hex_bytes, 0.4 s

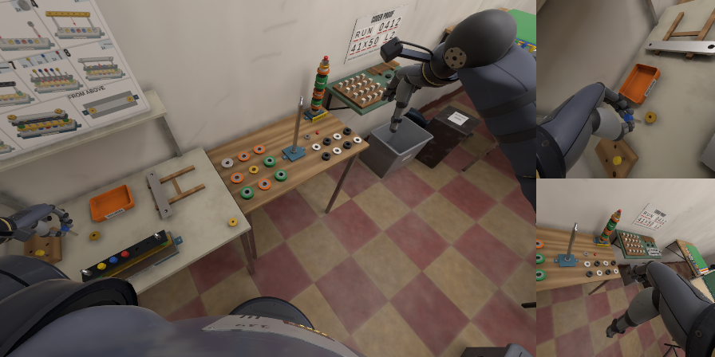R 294 332 432, 0 100 0, 18 0 98, 96, tips 15 -12 123, 21 106 124, 4 106 125, -13 107 122, -28 104 102. L -600 603 245, -1 100 0, 6 0 -100, 8, tips 15 -35 124, 23 -57 125, 6 -59 125, -10 -41 57, -21 -40 52. Base. Camera 1520, 0 82 58, 100 0 0

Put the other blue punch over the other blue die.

800800800800800800000800800800800800800800800800800800800800800800C8C8D973D806803964FFF8008008008008008008008008007FC7F17F97F97EF7F1800800800
